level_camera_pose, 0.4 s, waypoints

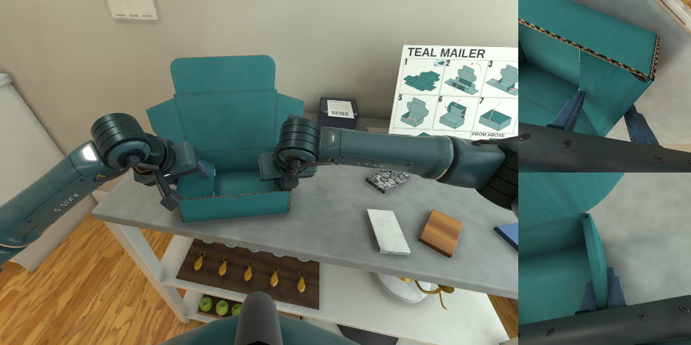R 52 383 402, -5 87 50, 99 -1 12, 9. L -155 352 376, 18 83 53, -95 28 -12, 58. Base. Head 0 42. Camera 406, 0 67 74, 100 0 0
R513596350495587550599499512009 L461588344518583553405528488058 B500500500 E500500

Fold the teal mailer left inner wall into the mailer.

R513596350495586551599499512000 L460591344501586550401509487018 E499500
